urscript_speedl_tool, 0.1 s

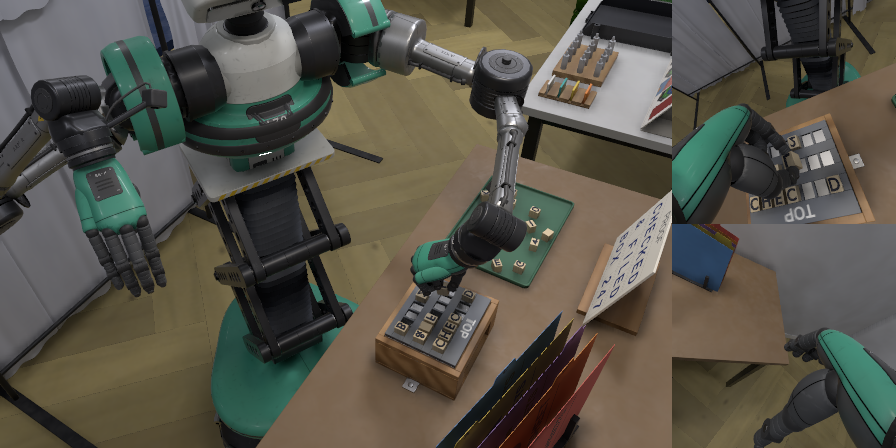R -291 589 561, 0 100 -1, 48 0 -88, 96, tips 15 -12 123, 21 106 124, 4 106 125, -13 107 122, -28 104 102. L 144 809 671, 19 98 8, 92 -15 -37, 7, tips 15 -31 124, 15 -61 126, 7 -45 63, -10 -43 56, -22 -41 51. Base. Camera 954, -3 70 72, 100 5 0

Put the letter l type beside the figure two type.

speedl(in_tool([0.000, 0.000, 0.000, 0.00, 0.00, 0.00]), a=5) # right
rq_move(0) # right
set_thumb([0.000, 0.000, 0.000]) # right
set_index([0.000, 0.000, 0.000]) # right
set_middle([0.000, 0.000, 0.000]) # right
set_ring([0.000, 0.000, 0.000]) # right
set_little([0.000, 0.000, 0.000]) # right
speedl(in_tool([-0.020, -0.012, 0.053, -0.04, -0.03, 0.47]), a=5) # left
rq_move(255) # left
set_thumb([0.000, 0.000, 0.000]) # left
set_index([0.000, 0.000, 0.000]) # left
set_middle([0.000, 0.000, 0.000]) # left
set_ring([0.000, 0.000, 0.000]) # left
set_little([0.000, 0.000, 0.000]) # left
set_base([0.000, 0.000, 0.00])
